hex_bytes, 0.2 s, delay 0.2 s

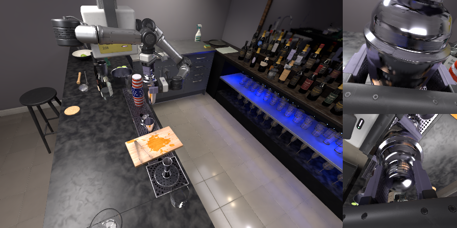R -104 394 795, 0 100 0, -36 0 -93, 40. L -106 494 795, -95 0 -30, -30 0 95, 83. Base. Camera 1745, 3 67 75, 100 -5 0

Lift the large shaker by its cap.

7FF8007A7800800800AC6800800800800800800386800800800
